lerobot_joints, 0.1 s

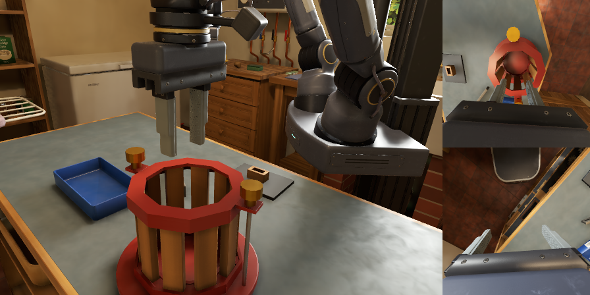R joints -27 31 4 90 -21 71 40, 444 -37 1022, 0 0 -100, 0 100 0, 110. L joints 20 33 -33 54 4 83 -84, 450 582 1029, 1 0 -100, 61 79 0, 42. Torso joints 496. Base. Camera 402 954 1180, 0 -92 -40, -100 -1 3
{"right_j1.pos": -27.0, "right_j2.pos": 30.9, "right_j3.pos": 4.4, "right_j4.pos": 89.8, "right_j5.pos": -20.5, "right_j6.pos": 71.3, "right_j7.pos": 39.7, "right_grip.pos": 100, "left_j1.pos": 19.8, "left_j2.pos": 32.9, "left_j3.pos": -33.2, "left_j4.pos": 53.9, "left_j5.pos": 3.9, "left_j6.pos": 82.5, "left_j7.pos": -83.8, "left_grip.pos": 38, "t1.pos": 496.2, "forward.pos": 0.0, "left.pos": 0.0, "turn_left.pos": 0.0}

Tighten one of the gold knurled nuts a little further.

{"right_j1.pos": -27.0, "right_j2.pos": 30.9, "right_j3.pos": 4.4, "right_j4.pos": 89.8, "right_j5.pos": -20.5, "right_j6.pos": 71.3, "right_j7.pos": 39.7, "right_grip.pos": 100, "left_j1.pos": 19.7, "left_j2.pos": 31.2, "left_j3.pos": -37.9, "left_j4.pos": 56.6, "left_j5.pos": 6.3, "left_j6.pos": 81.6, "left_j7.pos": -63.1, "left_grip.pos": 38, "t1.pos": 496.2, "forward.pos": 0.0, "left.pos": 0.0, "turn_left.pos": 0.0}
